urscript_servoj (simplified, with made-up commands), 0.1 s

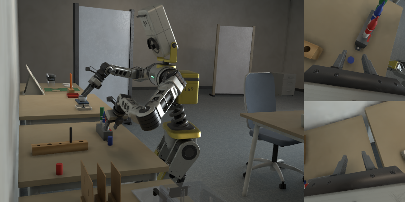R joints 37 78 -31 124 -115 67 33, 467 -321 201, 63 11 -77, 17 -99 0, 44. L joints 51 52 -74 137 -128 59 18, 330 49 92, 27 -56 -78, -90 -43 0, 47. Torso joints 402. Base. Camera 447 1745 547, -19 -97 -18, -98 18 4
right: servoj([0.6450, 1.3590, -0.5347, 2.1633, -2.0064, 1.1682, 0.5691])
right: rq_move(153)
left: servoj([0.8905, 0.9135, -1.2932, 2.3890, -2.2412, 1.0229, 0.3117])
left: rq_move(146)
set_torso([0.402])
set_base([0.000, 0.000, 0.0000])

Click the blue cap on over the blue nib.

right: servoj([0.6446, 1.3588, -0.5354, 2.1632, -2.0079, 1.1678, 0.5696])
left: servoj([0.8415, 0.9370, -1.3147, 2.3649, -2.2837, 0.9732, 0.2797])
set_base([0.000, 0.000, 0.0002])
